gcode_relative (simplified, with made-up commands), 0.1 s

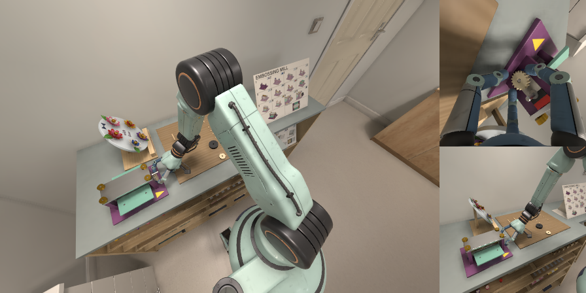R 418 290 36, -4 72 -70, -8 69 72, 41, tips 0 -17 147, 30 15 147, -31 17 147. Base. Camera 33 176 691, 50 -27 -82, -47 -88 0

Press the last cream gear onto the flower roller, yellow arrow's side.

G91 G1 X0.0 Y0.0 Z0.0 A0.0 B0.0 C0.0 S43.7
